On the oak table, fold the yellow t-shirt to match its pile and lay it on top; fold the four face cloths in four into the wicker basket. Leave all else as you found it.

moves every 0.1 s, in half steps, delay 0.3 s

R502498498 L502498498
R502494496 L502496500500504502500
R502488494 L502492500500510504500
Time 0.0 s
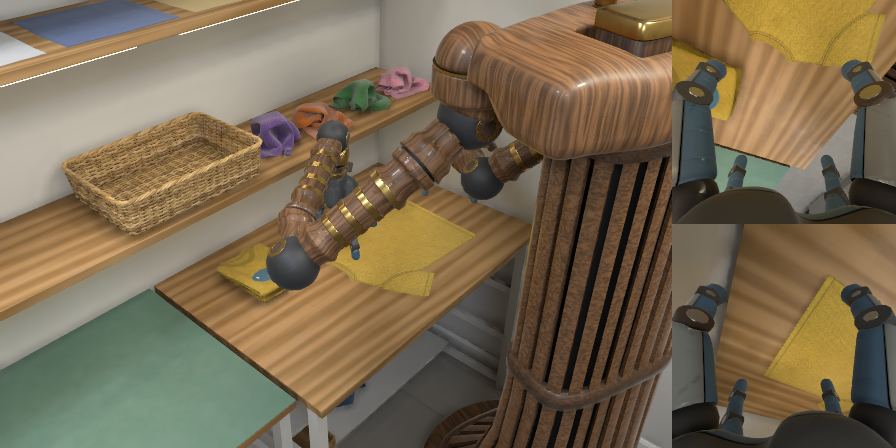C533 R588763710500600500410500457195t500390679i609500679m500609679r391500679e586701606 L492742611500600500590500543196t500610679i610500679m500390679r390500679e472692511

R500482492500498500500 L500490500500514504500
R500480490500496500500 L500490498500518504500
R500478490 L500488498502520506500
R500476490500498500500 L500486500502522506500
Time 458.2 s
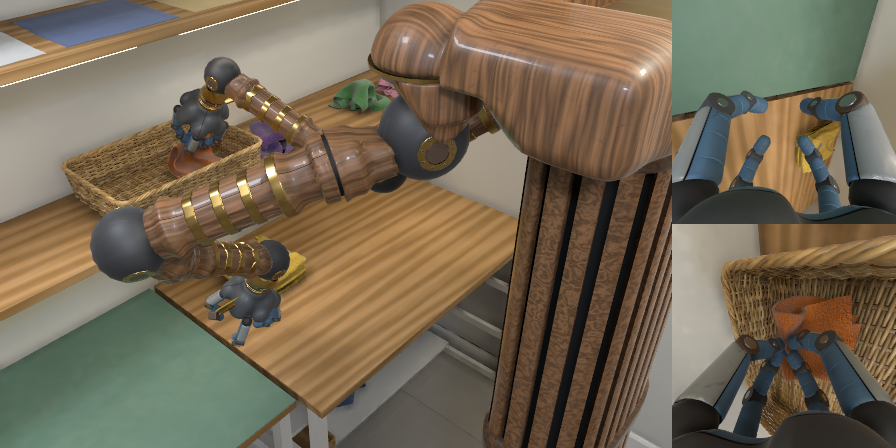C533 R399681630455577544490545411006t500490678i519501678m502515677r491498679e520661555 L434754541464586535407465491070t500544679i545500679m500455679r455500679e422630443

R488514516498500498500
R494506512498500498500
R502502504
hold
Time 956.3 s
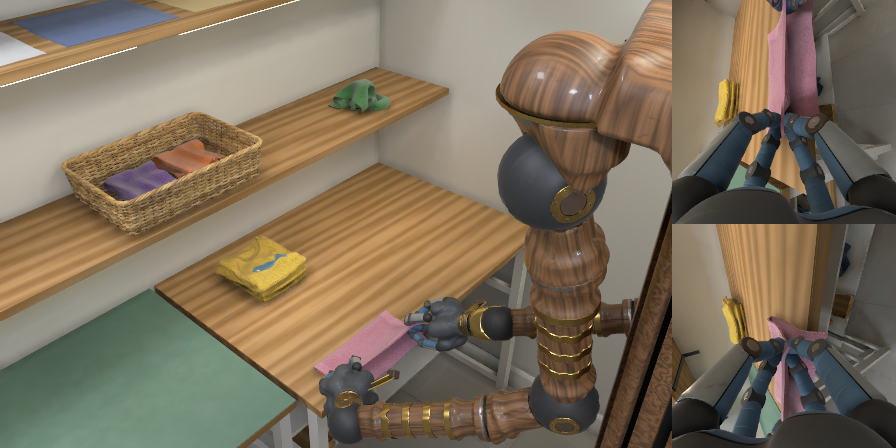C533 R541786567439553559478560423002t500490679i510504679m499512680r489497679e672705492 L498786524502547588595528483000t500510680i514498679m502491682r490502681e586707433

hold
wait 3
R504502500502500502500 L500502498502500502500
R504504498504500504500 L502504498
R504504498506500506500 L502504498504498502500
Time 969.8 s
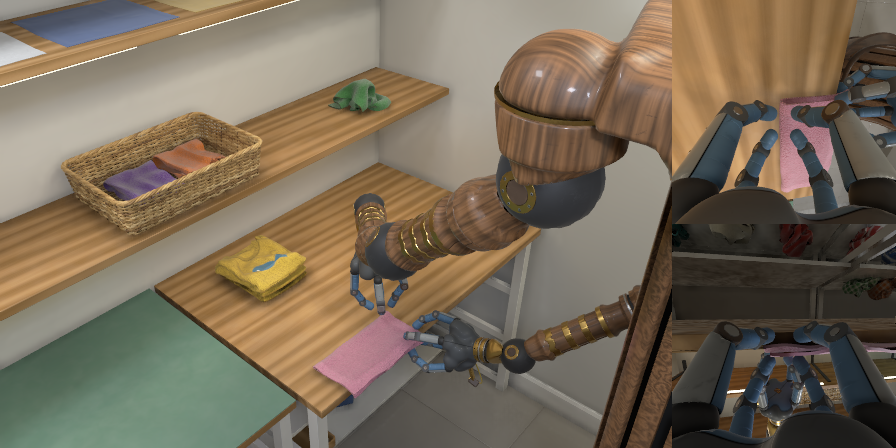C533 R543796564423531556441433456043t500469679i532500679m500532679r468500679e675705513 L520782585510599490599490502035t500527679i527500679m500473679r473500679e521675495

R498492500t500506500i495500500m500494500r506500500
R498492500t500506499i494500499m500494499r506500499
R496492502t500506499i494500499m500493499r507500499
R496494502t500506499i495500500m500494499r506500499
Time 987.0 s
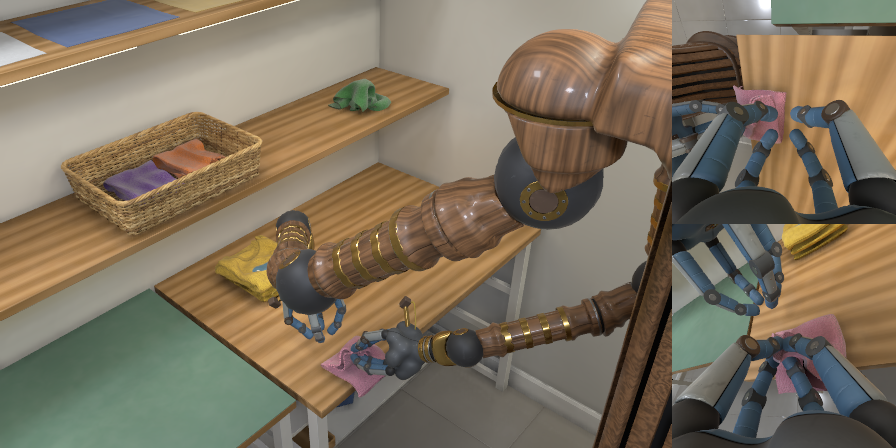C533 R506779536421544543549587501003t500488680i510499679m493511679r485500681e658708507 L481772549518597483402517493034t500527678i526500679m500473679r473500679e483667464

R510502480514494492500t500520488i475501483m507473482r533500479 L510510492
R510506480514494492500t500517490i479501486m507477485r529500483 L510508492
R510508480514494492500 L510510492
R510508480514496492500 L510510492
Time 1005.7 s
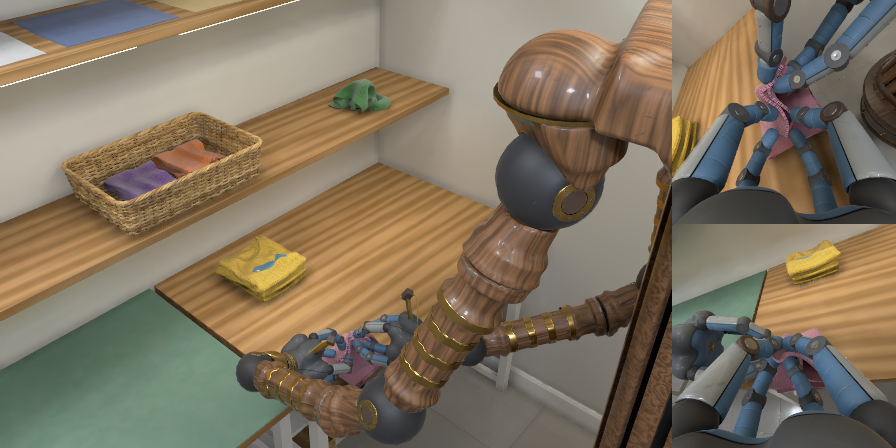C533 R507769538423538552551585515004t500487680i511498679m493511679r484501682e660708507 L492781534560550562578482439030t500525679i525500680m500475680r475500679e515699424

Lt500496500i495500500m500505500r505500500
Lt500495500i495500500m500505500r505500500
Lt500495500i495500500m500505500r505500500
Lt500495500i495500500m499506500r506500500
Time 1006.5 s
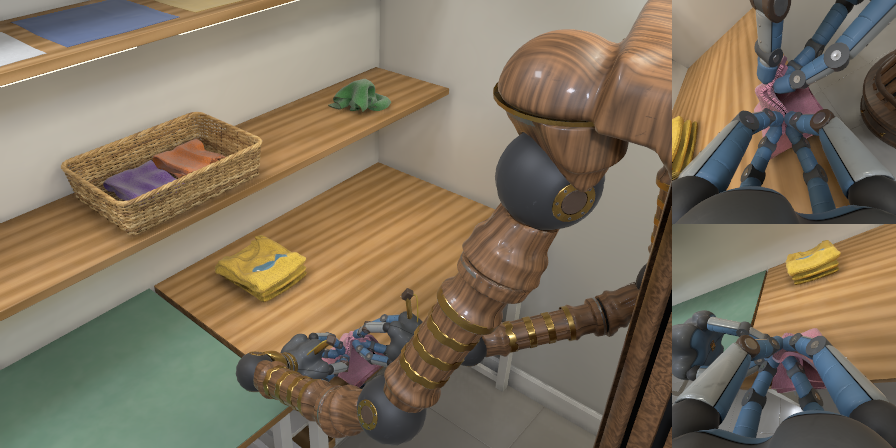C533 R507769538423538552551585515004t500487680i511498679m493511679r484501682e660708507 L492781534560550562578482439009t500514680i514499680m501486681r485501681e515699424

Lt500495498i489501498m498504496
Lt500491495i484500491m498520491r517498491
Lt500479486i466500476m498539479r534498478
Lt500469478i452501460m499554464r548499463
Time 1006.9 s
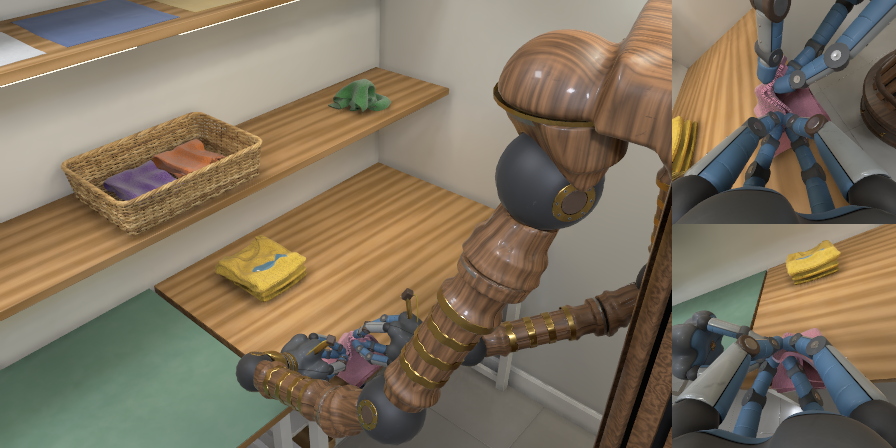C533 R507769538423538552551585515004t500487680i511498679m493511679r484501682e660708507 L492781534560550562578482439003t500510681i511500684m502487684r486502682e515699424

Lt500468475i448500455m499556456r551497457
Lt500469476i449500456m499555456
hold
hold
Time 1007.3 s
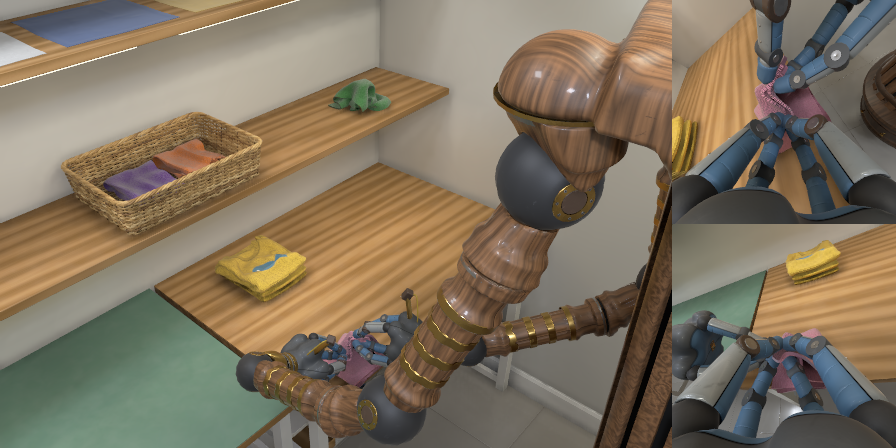C533 R507769538423538552551585515004t500487680i511498679m493511679r484501682e660708507 L492781534560550562578482439000t500507679i510500683m501491683r487505682e515699424

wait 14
L502498498502496502500t500474480i455500464m499549462r545496463
L502496494502492502500t500493491i478500481m499524481r522496481
L502494492504490502500t500516499i510500494m499491495r492496495
L500494492504490504500t500520501i522499498m499477496r481496498e532512482
L502496492506488504500t500522502i522499500m498471499r479495500e540514484
L500496490506486506500t500514502i515499501m499477498r482497501e552516488
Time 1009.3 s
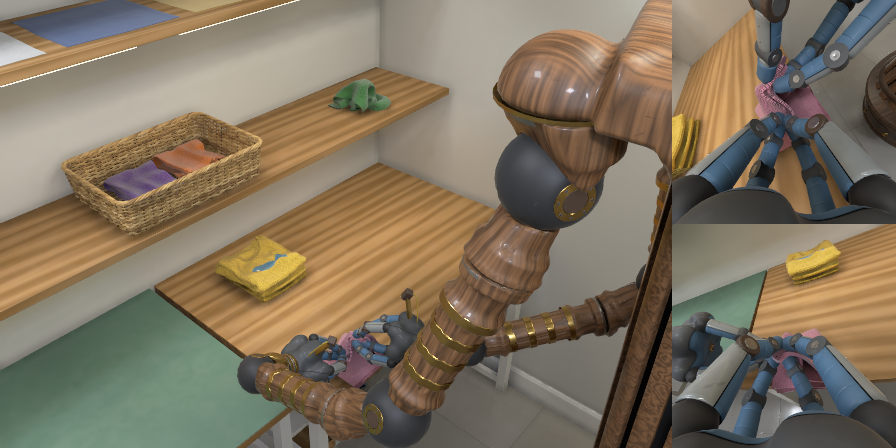C533 R507769538423538552551585515004t500487680i511498679m493511679r484501682e660708507 L492781534558550565579483442000t500508678i510501682m501491683r487505681e518700422

L502494490506486506500t500506501m500492500r494499501
L502494490506486504500t500501501m500501500r500500501
L504494488506484504500i501500500
L502494490506484506500
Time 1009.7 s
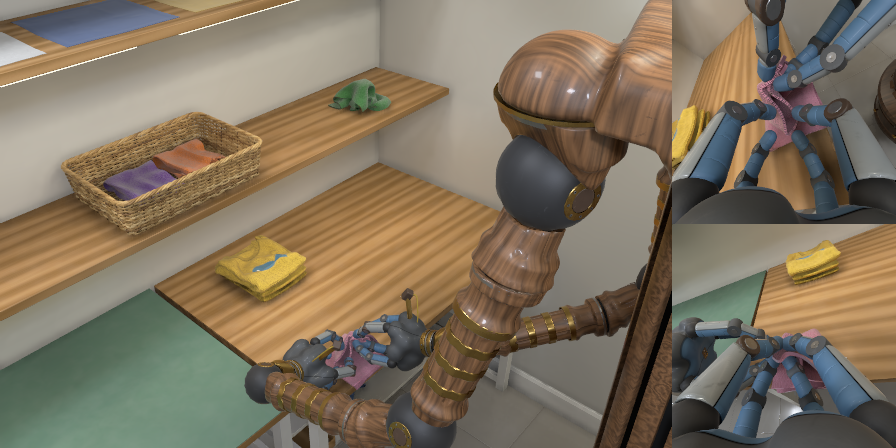C533 R507769538423538552551585515004t500487680i511498679m493511679r484501682e660708507 L491780532550549572585488449044t500531678i530500679m500467679r468500678e528704419

L500492494508486506500
L498492492506486504500
L498494492504488504500
L502496494504488504500
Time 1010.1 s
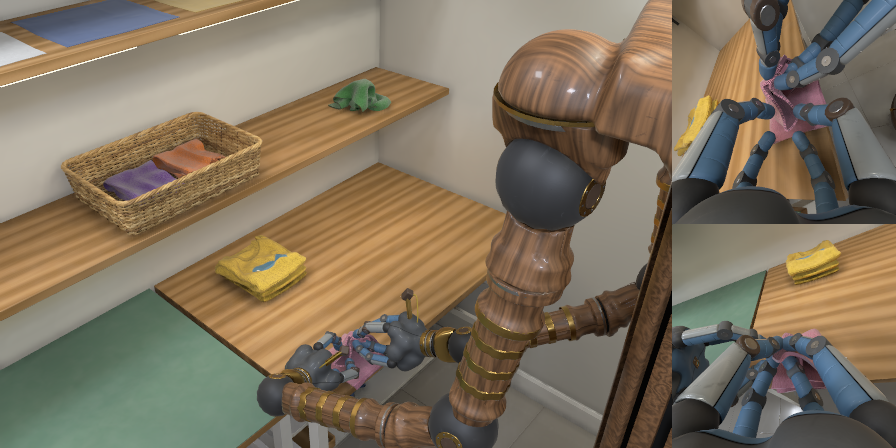C533 R507769538423537552551585515004t500487680i511498679m493511679r484501682e659708507 L490779530539547580591494459045t500532679i531500679m500467679r468500679e546708423

L504496492502490504500e538498536
L504496492502492502500
hold
hold
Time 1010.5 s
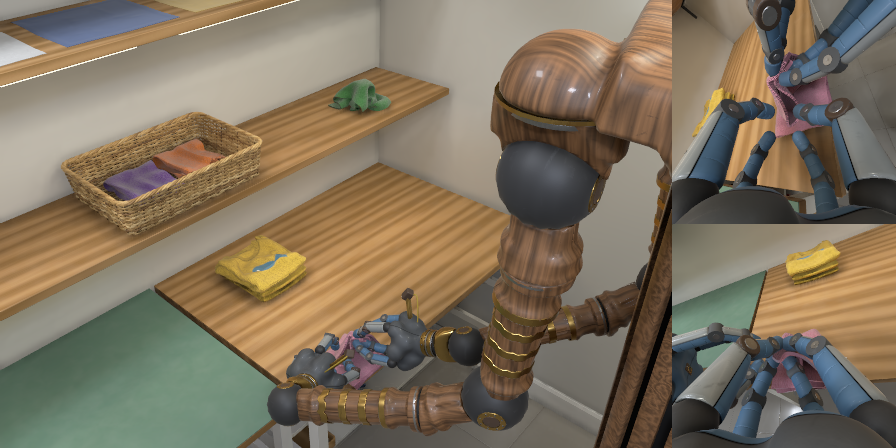C533 R507769538423537552551585515004t500487680i511498679m493511679r484501682e659708507 L489778529529544585595499468044t500532679i532500679m500468679r468500679e560708439

hold
hold
hold
L506502502t500503500i503500500m500498500r498500500
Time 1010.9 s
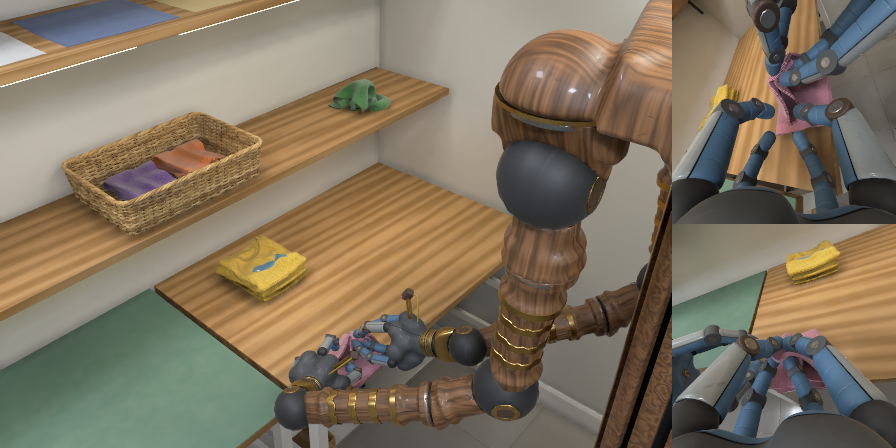C533 R507769538423537552551585515004t500487680i511498679m493511679r484501682e659708507 L489777528525543587596500472044t500532679i532500679m500468679r468500679e564708441

L510506504t500504500i504500500m500496500r496500500e498502490
L512508506m500497500e498502486
L512510508e500502490
L514512512e500500496
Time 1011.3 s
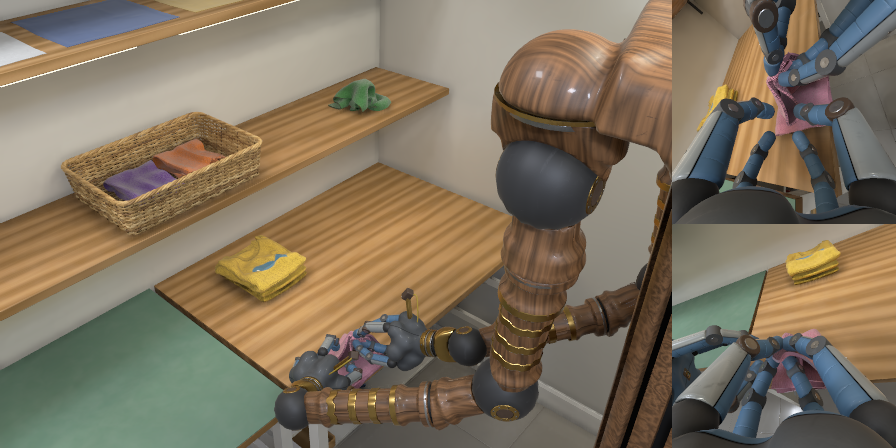C533 R507769538423537552551585515004t500487680i511498679m493511679r484501682e659708507 L489778528526543587596500472047t500533679i533500679m500467679r467500679e564708441

L514512512
L512510514
L510510518
L508508520
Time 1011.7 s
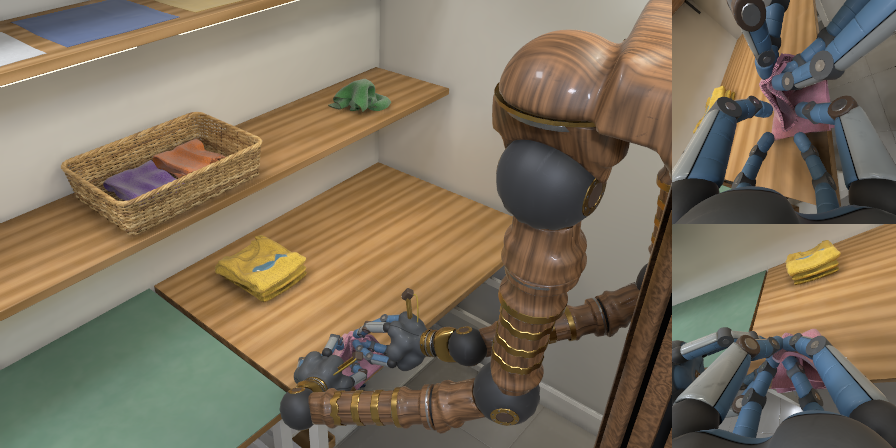C533 R507769538423537552551585515004t500487680i511498679m493511679r484501682e659708507 L492781530526543587596500472051t500536679i535500679m500465679r464500679e564708439

L508508518
L506508520
L506508520r496500501
L508508518r494499501
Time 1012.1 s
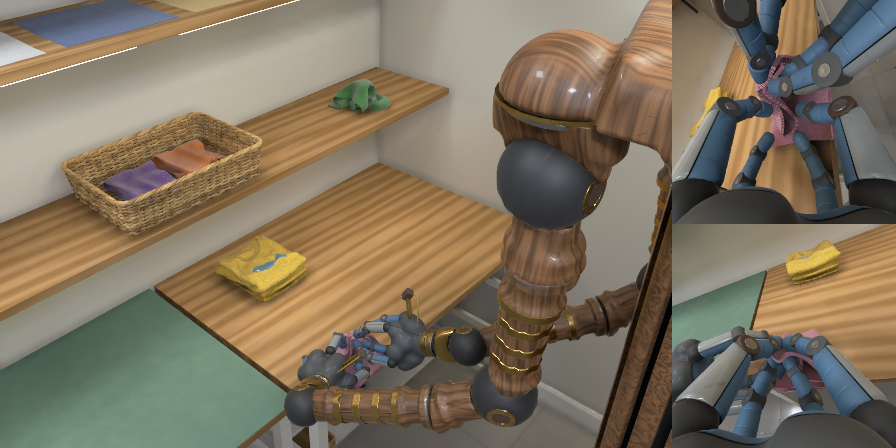C533 R507769538423537552551585515004t500487680i511498679m493511679r484501682e659708507 L493783534526543586596500472052t500536679i535500679m500465679r467500678e563708439

L508508516r492499502
L508508512r490499502
Lr489498503
Lr487498503
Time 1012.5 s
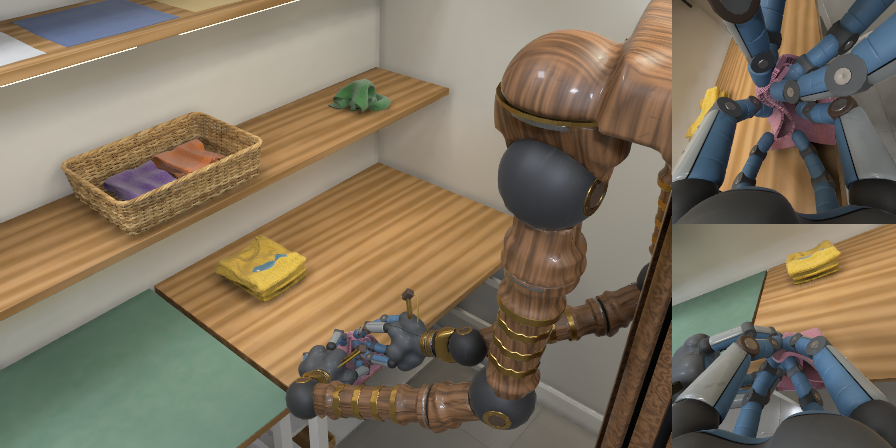C533 R507769538423537552551585515004t500487680i511498679m493511679r484501682e659708507 L493784537525546585596500472051t500536679i535500679m500465679r470501677e562708438

Lr486497504
Lt500497500i498500500m500503500r494498503
L508502508t500494500i495500500m500505500r499498502
L508498508r501499502
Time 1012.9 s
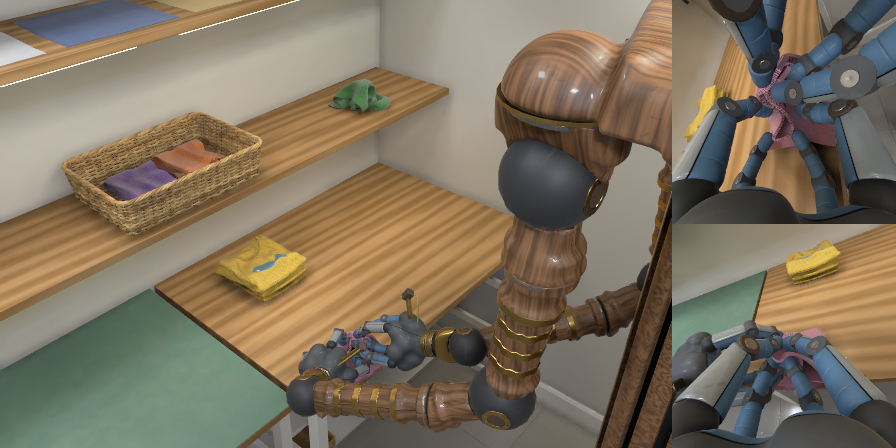C533 R507769538423537552551585515004t500487680i511498679m493511679r484501682e659708507 L493784538525547585596500472051t500536679i535500679m500465679r471501677e562708437

L506492504t500494500i495500500m500505500r502500501
L504490500t500494500i495500500m500505500r504500501
L502492498t500494500i495500500m500505500r505500500
Lt500494500i495500500m500505500r505500500
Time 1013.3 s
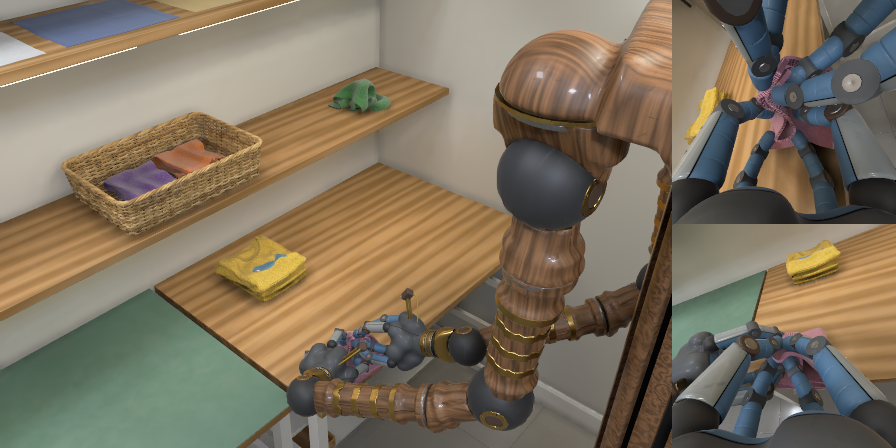C533 R507769538423538552551585514004t500487680i511498679m493511679r484501682e659708507 L494784539525545586596500472042t500530679i531500679m500469679r472500679e561709437

Lt500494500i495500500m500505500r506500500
Lt500494500i495500500m500506500r506500500
Lt500494500i495500500m500506500r507500500
Lt500494500i494500500m500507500r508499499
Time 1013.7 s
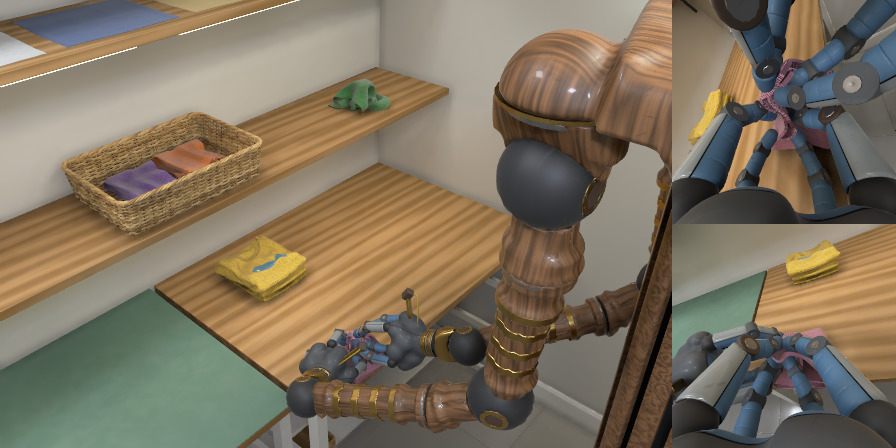C533 R507769538423537552551585515004t500487680i511498679m493511679r484501682e660708507 L494783539525543586596500472029t500523679i526500679m500474679r476500679e561708437

Lt500493499i494500499m499507499r509499498
Lt500493499i493500499m499507499r510499498
Lt500496499i493500499m499508499r510500498
Rt500521487i474502482m507472481r534499478 Lt500498498i493501499m499507499r505500497
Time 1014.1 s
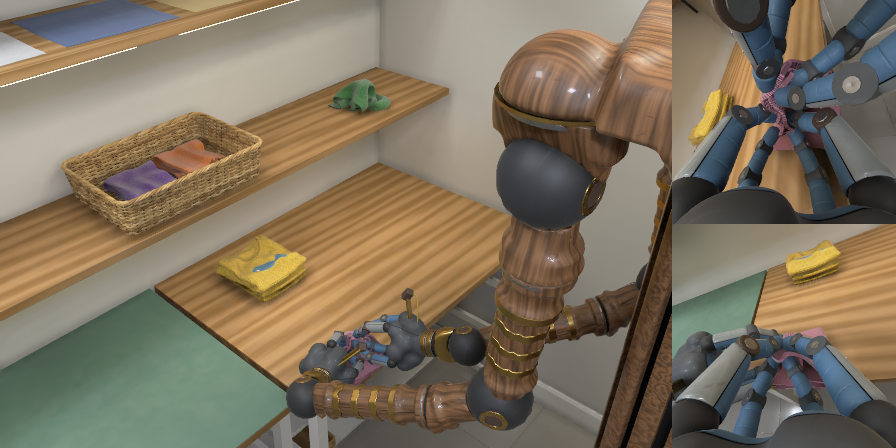C533 R507769538423538552551585515004t500487680i511498679m493511679r484501682e659708507 L494783539526543587596500472018t500517680i521500680m501480680r480500681e561708437

Rt500524485i470502478m507468477r538499474 Li497501499m499508499
Rt500526482i466502474m507464473r542499470 Lm498508498
Rt500529479i463502470m507460469r546499465 Li498501498m498508498
Rt500532477i459502466m507457465r549499461 Lm498510500
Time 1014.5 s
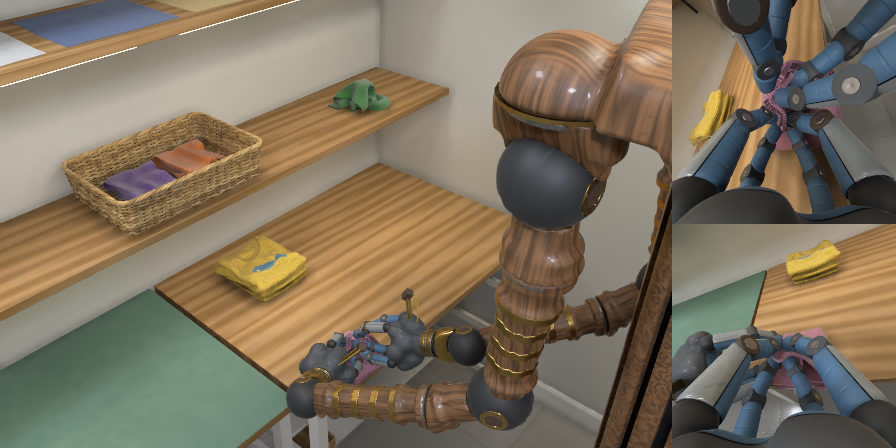C533 R507769538423538552551585515004t500487680i510498679m493511679r484501682e659708507 L494783539526543587596500472012t500516680i518499681m502485680r482500682e561708437

Rt500533475i458502463m507456462r550499458 Lt500492496i487501494m499512493r514499493
Rt500533476 Lt500480488i470501482m499528479r531499481
Lt500470479i457501468m498540463r544499467
Ri458502464 Lt500468477i456501464m498544460r545499463
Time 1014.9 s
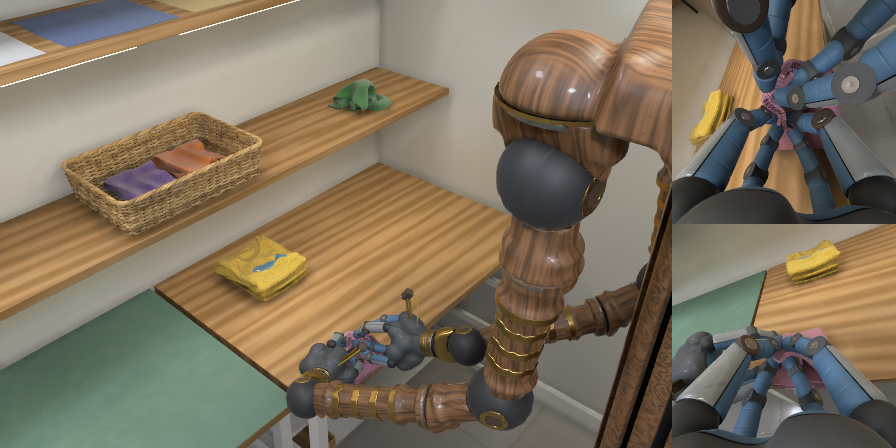C533 R507769538423538552551585515003t500488680i510498679m493511679r484501681e659708507 L494783539526543587596500472007t500516680i519499680m501490682r482501681e561708437

Li457502465
Lt500470478
L502498500500500502500
R502498496502500500500 L498496502502504506500
R502502496502500498500 L496494504502508508500
R500504494502498496500 L494494504502512510500m498543461
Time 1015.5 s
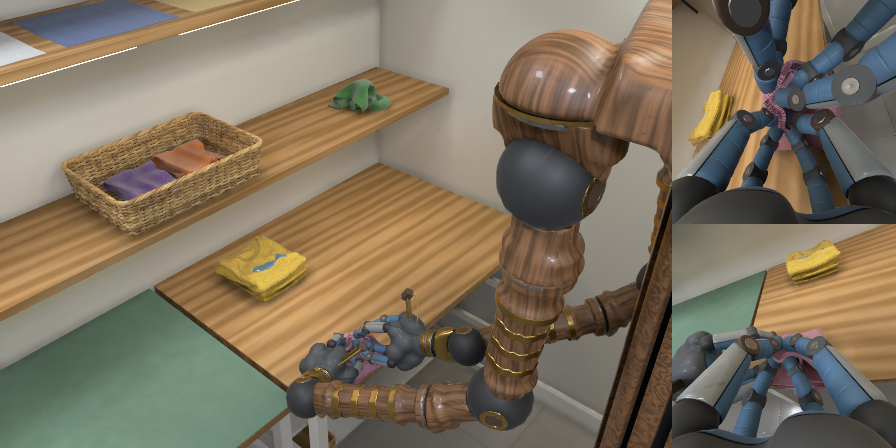C533 R507769538423538552551585515003t500488680i510498679m493511679r484501681e659708507 L494783539526543587596500472003t500513678i515498678m502491680r485500679e561708437

R498504494502498496500 L494492508504514512500
R496506494504498496500t500528480i464502471m507462470r544499466 L492490508504516514500
R496506494504498496500t500523485i471502479m507469478r537499475 L492490508504518516500
R498506492504498496500t500517490i479502486m507476485r529499482 L492490508506518516500
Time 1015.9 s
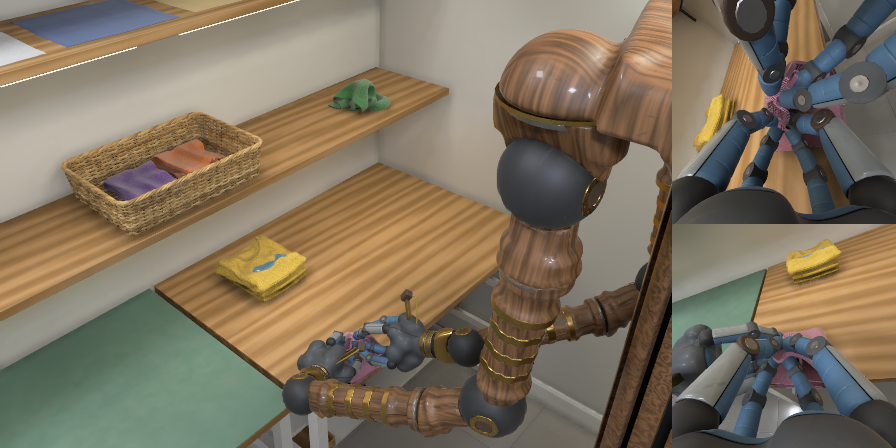C533 R507770537423538552553584516003t500488680i510498679m493511679r485501681e659708507 L493782540528543586594505466003t500513678i515498678m502491680r485500679e556709432

R498508494504498496500 L492490510506520516500
R498510494504498496500m507476485 L492490510506522518500
R498510494504496494500 L490490510506522518500e426480492
R498510494504496494500 L490492510506522518500
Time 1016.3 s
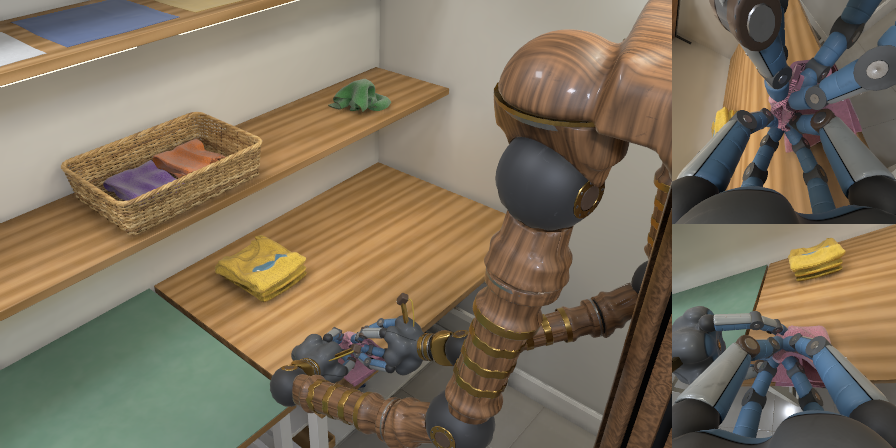C533 R505771536424539552555581519004t500488680i510498679m493511679r484501682e657708507 L491780542534544583588517455003t500513678i514497678m502491680r485500679e540707423

R500510494504498494500 L490492510506522518500
R500512492504498494500t500521487i474502482m507472481r534499478 L490494510506522516500
R500510490504496496500t500524485i470502478m507468477r538500474 L490496508506522516500
R502510490504496496500t500526482i466501474m507464473r542500470 L488498508506522516500
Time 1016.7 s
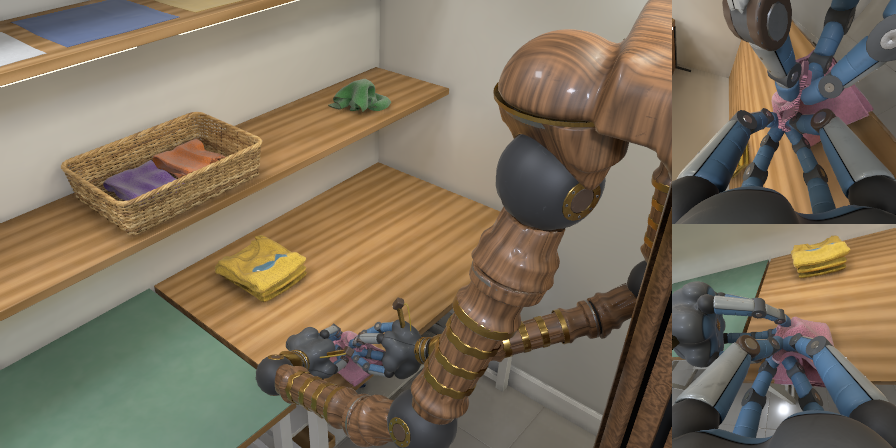C533 R504774535424541551558578523004t500487680i511498679m493511679r484501682e655709507 L489779544542546578575530442003t500513678i514497678m501491679r485501679e525703421

R504512490502496494500t500529479i463501470m507460469r546500465 L488500508506522514500
R506512488502496494500t500532477i459501466m507457465r549500461 L488500508508522514500
R506512488504496494500t500533475i458502463m507456462r551500458 L488500510508520512500
R508512486 L490498510506516510500
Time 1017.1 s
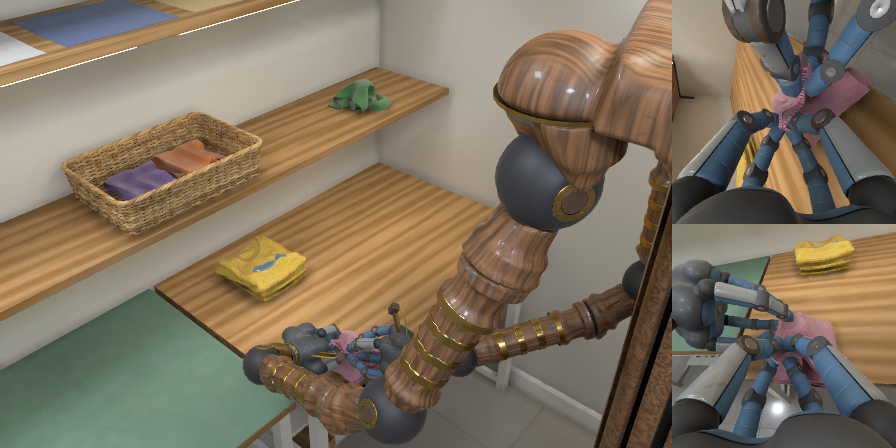C533 R503776534425541551560575527004t500488680i510499679m493511679r484500682e653709508 L487779545550548572560541431003t500514678i514497678m501491679r485501679e514699425

R508510486502496496500 L488498508506514510500
R510508484502496496500 L488498506506512508500
R512508484500496496500 L488496506504510506500
L490496506502506506500
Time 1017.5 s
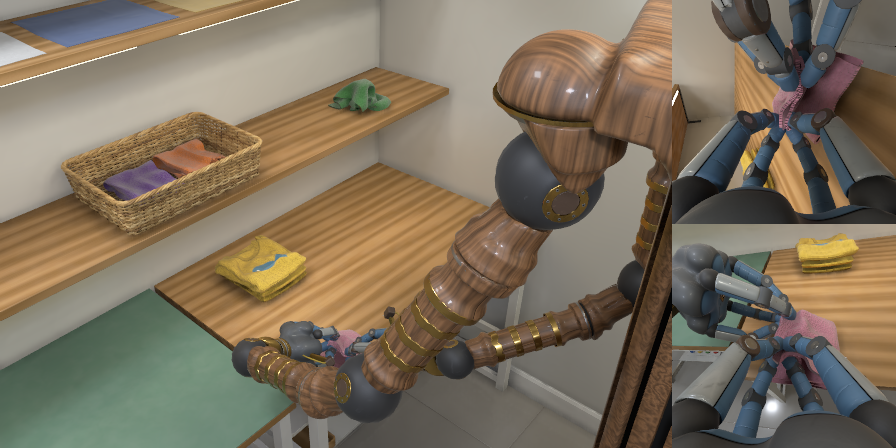C533 R502778534426543551562573530003t500488680i510499679m492511679r484500682e650709508 L486780547557549566544549425003t500514679i513497678m500491679r485502679e506694431

Lm500542462
R514504486500498498500
hold
hold
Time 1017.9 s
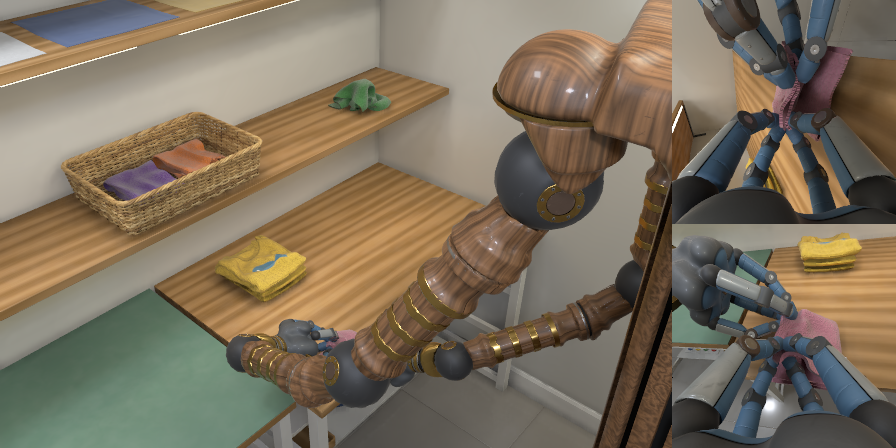C533 R501779534426543551563571531003t500488680i510499679m492511679r484500682e650709508 L486780547561550561535553423004t500515679i513497678m500492679r485502679e502691436

R514508484 L496496502
R516510484 L502496498
R516512484 L506498494
R514512484t500533476 L508498492
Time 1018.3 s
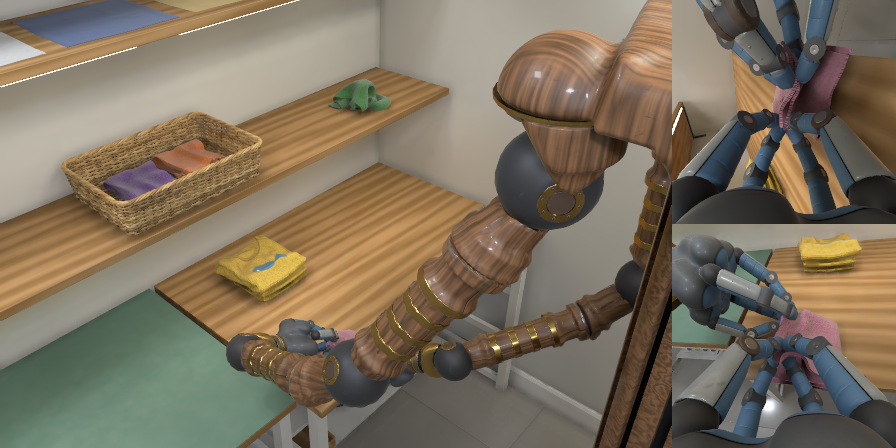C533 R501779534426543551563571532003t500488680i510499679m492511679r484500682e649709508 L486780547561550561534553422004t500515679i513497678m500492679r485502679e502691436

R512514486 L508502492
R510516490 L508508492
R508516492 L506512494
R506512492 L502514498
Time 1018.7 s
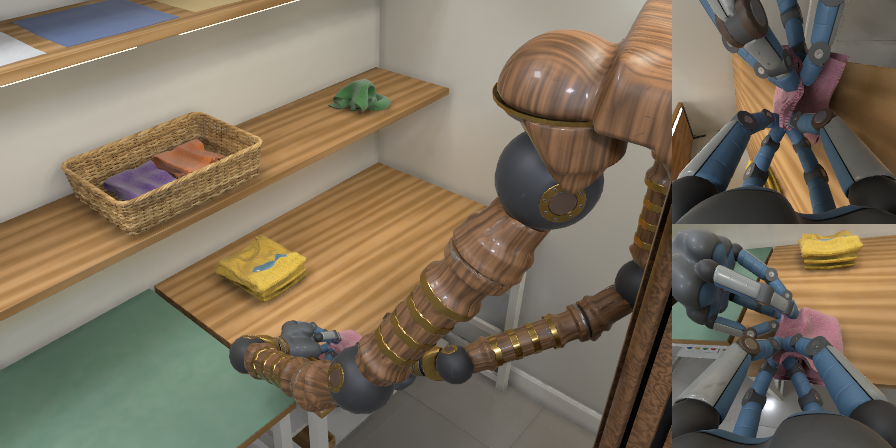C533 R502781533426543551563571532003t500488680i510499679m492511679r484500681e649709508 L487781545560550562534553423004t500515679i513497678m500492679r485502679e504693433

R504510494 L500512500
R504508496 L500510500
hold
R506502494 L502500500
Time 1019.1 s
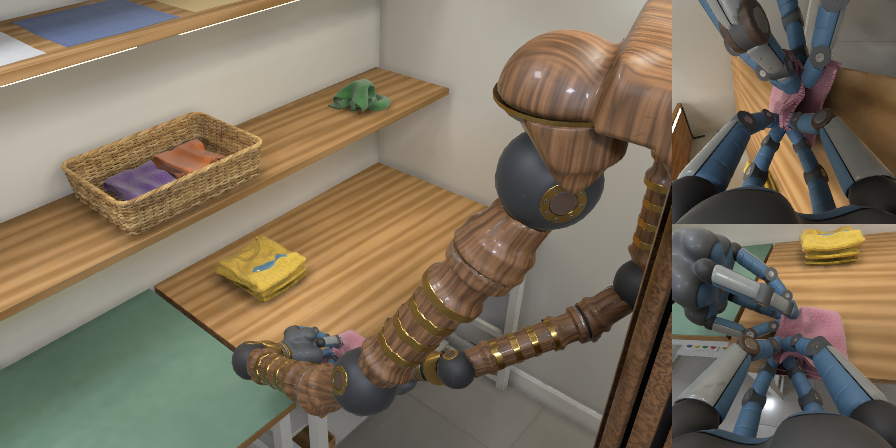C533 R502784532426543551563571532003t500488680i510499679m492511679r484500681e649709508 L488784544560550562535553423003t500514679i513497678m500491679r485502679e505693434

hold
hold
R504500496t500532476i459501464m507457463r549500460
Rt500523483i470501475m507468474r538500471
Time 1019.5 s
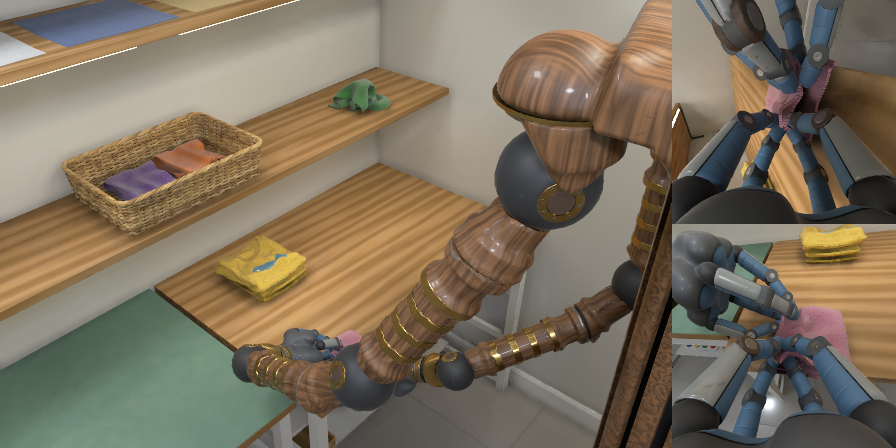C533 R502785532426543551563571532003t500488680i510499679m492511679r484500681e648709508 L488785544560550562535553423003t500514679i513497678m500491679r485502679e504693435

R506498496t500504494i493501492m507492491r513500489
R506498496t500490499i511501499m507511499r494500496
Rt500488500i514501501m508514501r492500498
Rt500489501i513502502m505514502r492499499
Rt500493501m504511502r494499501
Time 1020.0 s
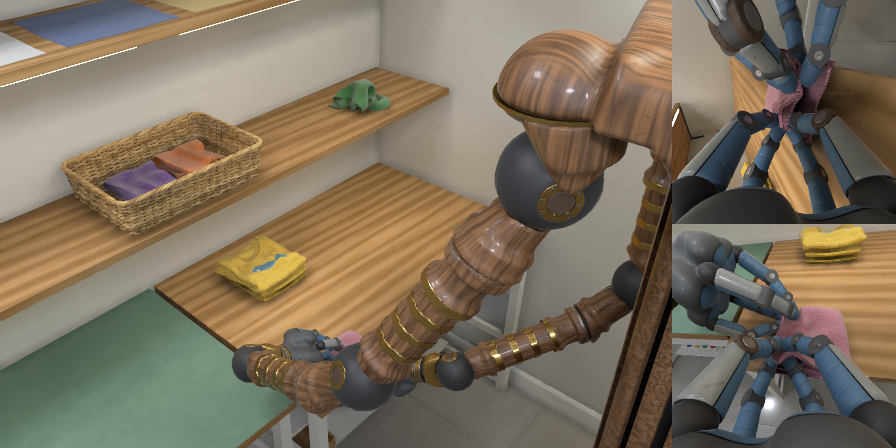C533 R502785532426543551563571532006t500486678i512499677m493512678r483500680e648709508 L488785544560550562535553423003t500514679i513497678m500491679r485502679e504693435

Rt500499501i502500501m502504501r498500501
Rt500501500i498500499m501500500r501500500
Rt500507497i491500496m499491496r508500496
Rt500511494i484500492m499484492r515500492
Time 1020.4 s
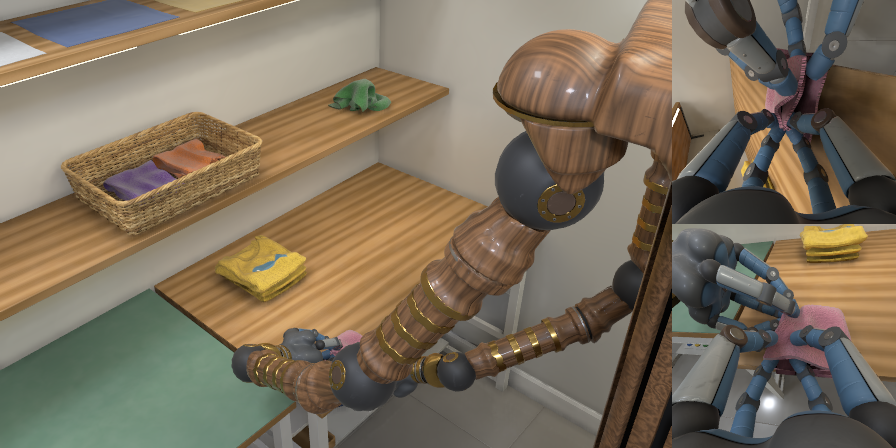C533 R503785531425544550563571532033t500474679i526500679m501526679r475500678e648709508 L488785544560550562535553423003t500514679i513497678m500491679r485502679e504693435

R502496500t500511495i485500493m499485493r514500493
Rt500506497i491500495m500491496r508500496
R502496500t500503499i494501498m501494498r505500498
Rt500501500i497501499m501496499r503499499
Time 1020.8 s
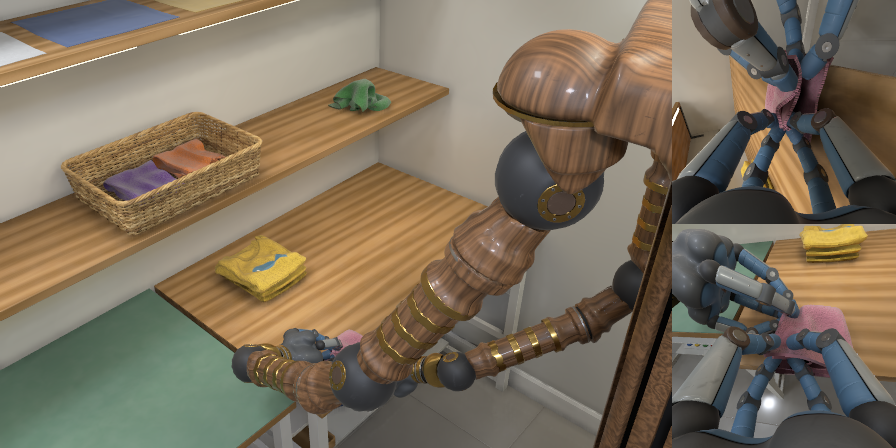C533 R503785531426544550563571532016t500482676i517500675m500517675r484500674e648709508 L488785544560550562535553423003t500514679i513497678m500491679r485502679e504693435

R510498494t500499501i499501500m501499500r501499500
R518498488t500499501i501501500m501500500r499499501
R524498484t500499501i502502501m501501501r498499501
R528498480t500499501i502502501m501502501r498499502
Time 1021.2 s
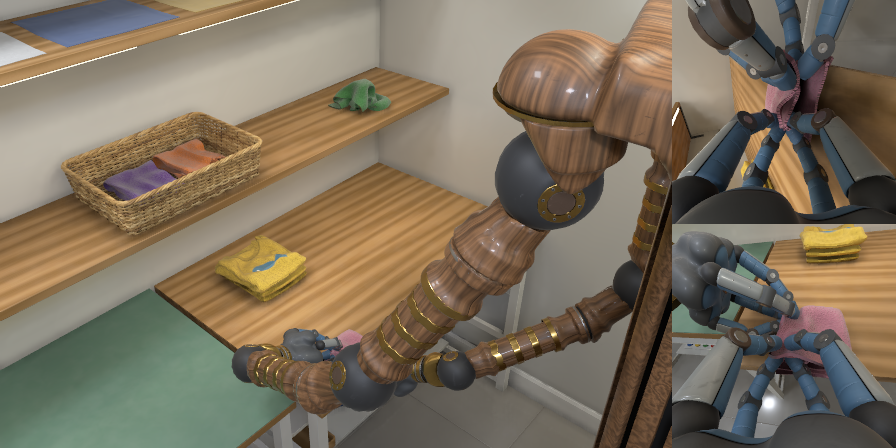C533 R503785531426544550563571532014t500482676i516498675m499516675r484501675e649709508 L488785544560550562535553423003t500514679i513497678m500491679r485502679e504693435

R530494480t500499501m501503502r497500502
R530492480i501501501
R530490484
R528490486t500496501i505500502m500504501r496500501
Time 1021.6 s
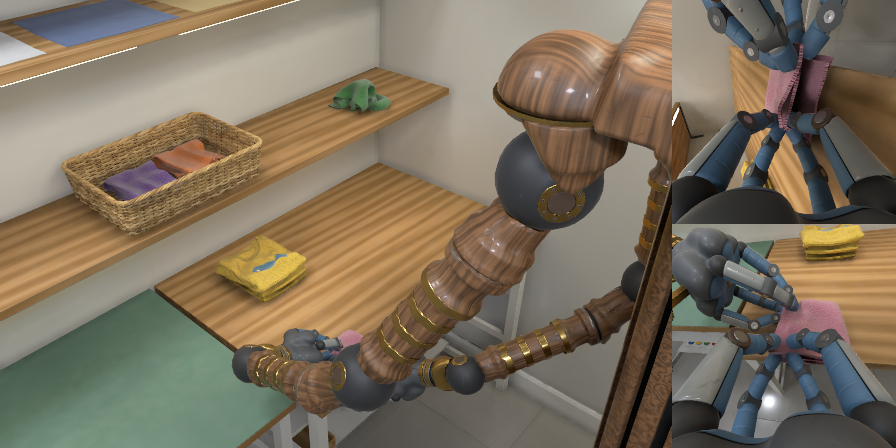C533 R508785527425544550563571532018t500480678i519500677m500518677r482500677e652709507 L488785544560550562535553423003t500514679i513497678m500491679r485502679e504693435

R524490488
R520490490
hold
R506498500
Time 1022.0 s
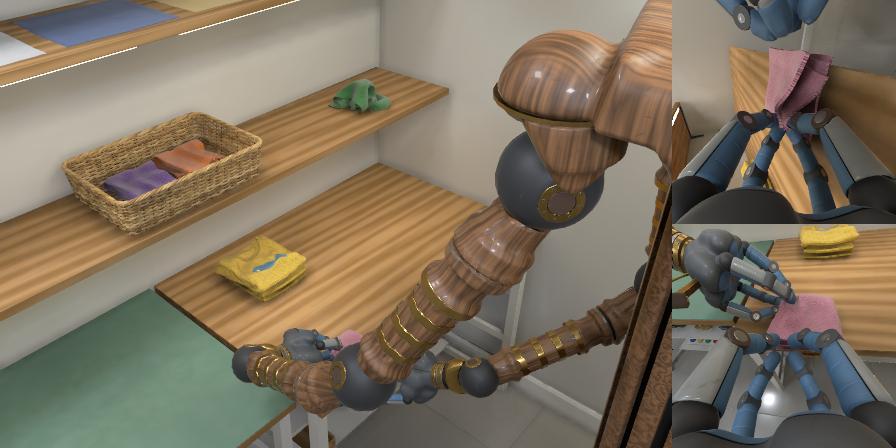C533 R514783524426544550563571532024t500478679i521500678m500521678r479500678e659708507 L488785544560550562535553423003t500514679i513497678m500491679r485502679e504693435

hold
hold
L504498500500498500500e496498498
L506498500500496500500e500502492
L506498502500494500500
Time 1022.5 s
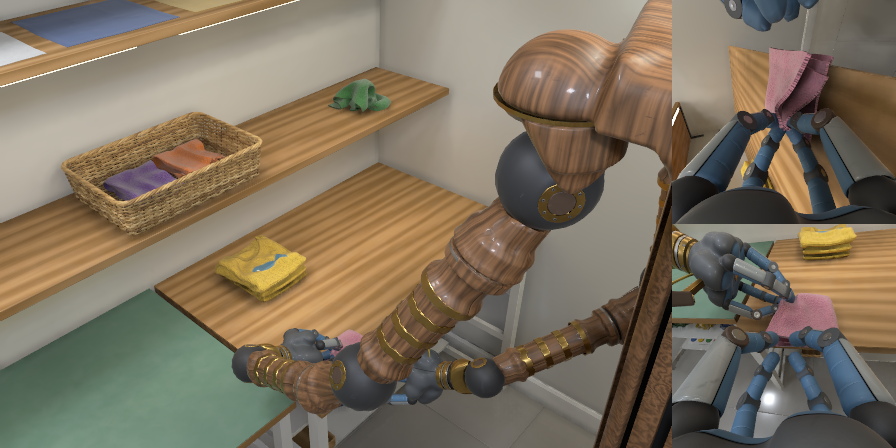C533 R516782523425544550563571532028t500476679i524500679m500523678r477500678e661708506 L488785544560550562535553423003t500514679i513497678m500491679r485502679e504693435

L508498504500494500500
L506498502502494500500
L506496502502494500500
hold
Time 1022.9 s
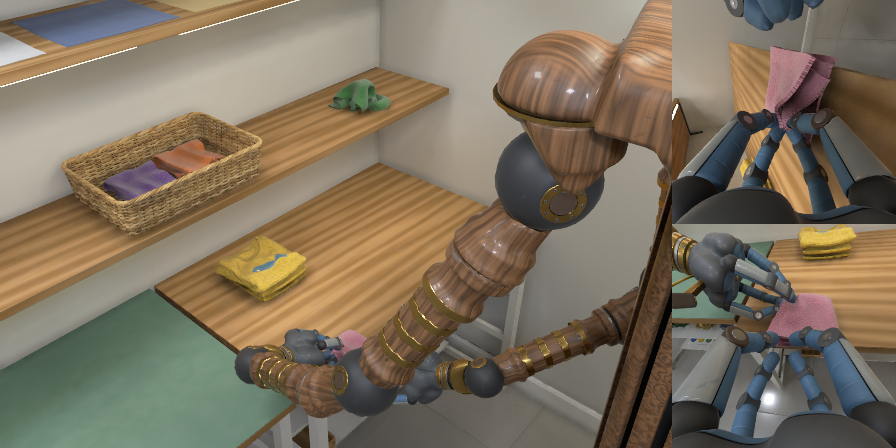C533 R515782523425544550563571532028t500476679i524500679m500523679r477500678e661708506 L488786545558550564538553424003t500514679i513497678m500491679r485502679e505694433

hold
hold
R506496502492502502500t500499500i502500500m500502500r498500500
R508494504486502504500t500493500i508500500m500508500r492500500 L502496500t500475483i467503474m500534471r537498472
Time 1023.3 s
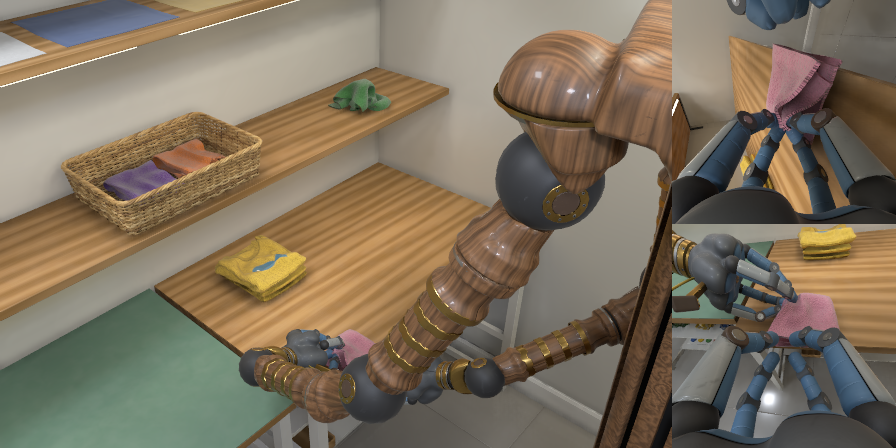C533 R516782523425544550563571532028t500476679i524500679m500523679r477500678e661708506 L489785545556550566541554426003t500514679i513497678m500491679r485502679e508695431

R510492504482502506500t500488500i513500500m500513500r487500500 Lt500492493i487503490m500511488r516498488
R512490506480504508500t500486500i514500500m500514500r485500500 Lt500506499i506503499m500490498r496498498
R512490506480504508500r490500501 L502496500t500510501i511504502m500485500r491499500
R512490508478504506500 Lt500510502i512505503m499484502r490499501
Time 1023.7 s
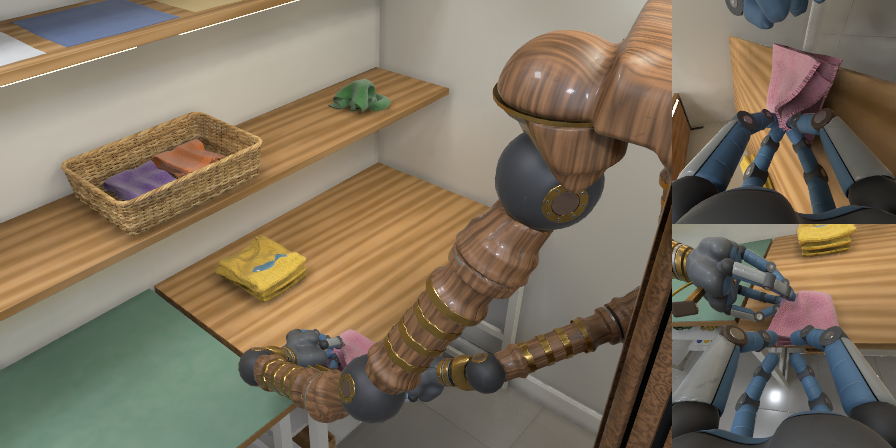C533 R516781523425546548562574526036t500472679i528500679m500527678r473500678e663708506 L489785545556550566541554426004t500514678i513497678m500491679r485502679e508695431

R514490508476506506500 L502496500t500507501i510503502m499488502r491499501
R514488508474506506500r499500500 L502496498t500502500i503501500m500497501r497500500
R514488508472506506500 L494496490t500499500i499499500r500500501
R514488508472508506500 L484498478t500495498i494499497m500505498r505500498
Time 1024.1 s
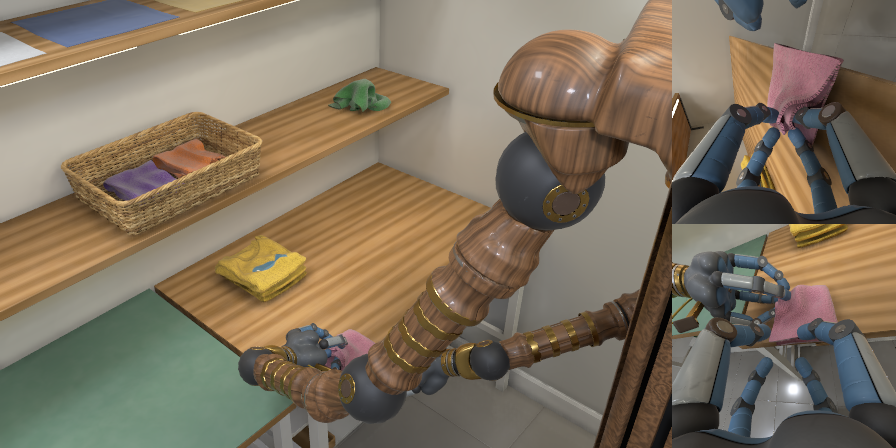C533 R519780525424550543559580511059t500460679i539500679m500539678r461500679e668707506 L489785545556550566540554426029t500524679i524500679m500476678r477500678e508695431

R514488510472510506500 L476498472t500490496i486499494m500512494r513500494
R514488512470510506500 L474498470t500487493i481500490m500518490r519500490
R516488510470510504500 L474496470t500491495i487500493m500513493r513500493
R514488512470510504500 L474492470498500502500t500496498i493500497m500506497r506500497
